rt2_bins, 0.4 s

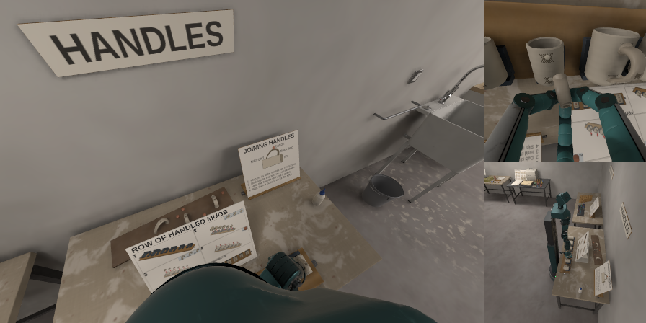R 162 -184 122, 24 16 -96, 44 86 25, 5, tips 0 -9 151, 9 5 151, -11 6 152. Base. Head -24 48. Camera 102 -32 866, 61 -27 -74, -41 -91 0

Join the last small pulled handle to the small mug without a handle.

0 126 128 127 128 127 127 255 128 128 128 128 128 128 128 128 128 128 128 128 128 128
